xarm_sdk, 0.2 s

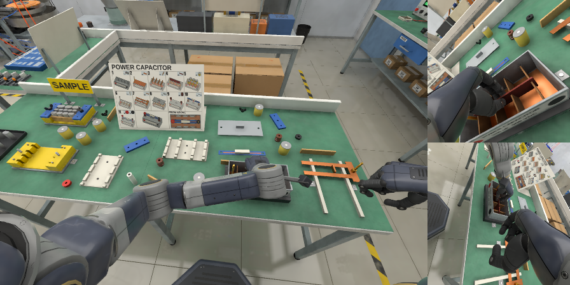R 333 -378 208, 0 0 -100, 41 91 0, 13, tips 17 27 106, 17 66 108, 6 44 74, -10 40 66, -22 40 59. L 450 -117 62, 5 0 -100, -100 0 -5, 0, tips 15 -40 124, 23 -53 125, 6 -53 125, -10 -43 56, -22 -42 51. Base. Head 6 50. Camera 109 6 647, 64 7 -77, 11 -99 0
right.set_servo_cartesian([332.6, -377.7, 207.6, 179.9, 0.1, 155.6])
right.set_gripper_position(111)
right.move_thumb(17.3, 27.4, 106.3)
right.move_index(17.3, 66.4, 107.7)
right.move_middle(6.4, 43.5, 74.0)
right.move_ring(-9.7, 40.2, 66.0)
right.move_little(-21.5, 39.5, 59.1)
left.set_servo_cartesian([449.5, -116.7, 62.0, -176.9, 0.2, -90.0])
left.set_gripper_position(0)
left.move_thumb(14.8, -40.1, 124.0)
left.move_index(23.3, -52.8, 125.3)
left.move_middle(6.0, -52.7, 124.9)
left.move_ring(-10.1, -42.7, 55.8)
left.move_little(-22.0, -42.2, 50.8)
base.move(0.0, 0.0, 0.0)
head.move(6.3, 50.1)

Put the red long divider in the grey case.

right.set_servo_cartesian([332.6, -377.6, 207.6, 179.9, 0.1, 155.6])
right.set_gripper_position(113)
right.move_thumb(17.8, 27.1, 106.5)
right.move_index(17.8, 66.1, 107.5)
right.move_middle(6.4, 43.7, 73.8)
right.move_ring(-9.8, 40.2, 65.3)
right.move_little(-21.4, 39.5, 59.1)
left.set_servo_cartesian([449.3, -116.8, 55.3, -176.9, 0.1, -90.0])
left.move_thumb(17.0, -58.5, 116.0)
left.move_index(21.1, -42.9, 121.2)
left.move_middle(5.3, -43.0, 119.9)
left.move_ring(-10.5, -42.2, 55.7)
left.move_little(-21.3, -41.3, 51.2)
base.move(-0.2, -0.1, 0.0)
